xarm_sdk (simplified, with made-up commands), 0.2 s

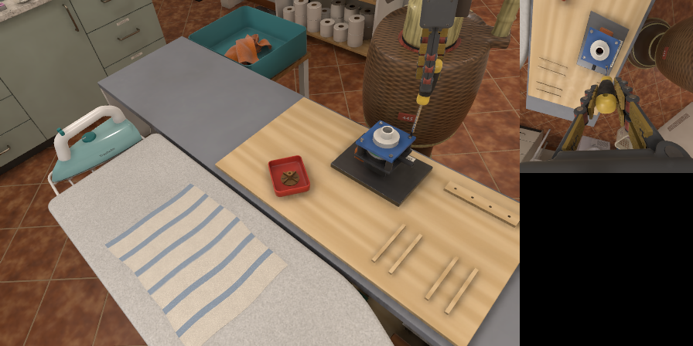R 507 29 288, -1 8 -100, -100 -6 1, 31. Camera 1192 33 747, -56 -35 -75, -41 90 -12
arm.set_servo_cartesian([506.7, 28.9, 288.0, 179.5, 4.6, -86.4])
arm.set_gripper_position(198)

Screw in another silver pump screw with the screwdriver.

arm.set_servo_cartesian([506.2, 27.5, 278.6, 179.5, 4.6, -107.9])
arm.set_gripper_position(139)
